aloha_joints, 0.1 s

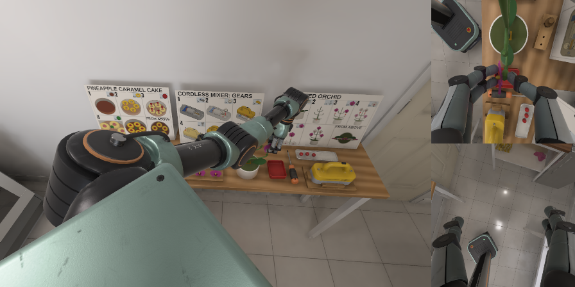R joints 44 92 120 -93 116 -42, 381 -496 640, 35 -30 -89, -45 -89 12, 126, tips 0 -75 146, 12 74 147, -12 74 147. L joints 51 6 39 1 -100 -138, 614 309 188, -18 3 -98, 67 74 -9, 12, tips 0 14 144, 12 -16 146, -12 -16 146. Torso joints 925. Base. Head 50 50. Camera 104 57 833, 41 50 -77, 77 -64 0
[0.898, 0.111, 0.672, 0.020, -1.745, -2.406, 0.10, 0.000, 0.014, 0.144, 0.012, -0.016, 0.146, -0.012, -0.016, 0.146, 0.763, 1.612, 2.101, -1.623, 2.026, -0.737, 1.00, 0.000, -0.075, 0.146, 0.012, 0.074, 0.147, -0.012, 0.074, 0.147, 0.925, 0.000, 0.000, 0.000, 0.877, 0.872]

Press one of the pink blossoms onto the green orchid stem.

[0.897, 0.113, 0.656, 0.021, -1.729, -2.401, 0.00, 0.000, -0.017, 0.126, 0.012, 0.010, 0.134, -0.012, 0.010, 0.134, 0.762, 1.613, 2.102, -1.622, 2.024, -0.736, 1.00, 0.000, -0.075, 0.146, 0.012, 0.074, 0.147, -0.012, 0.074, 0.147, 0.925, 0.000, 0.000, 0.000, 0.875, 0.871]
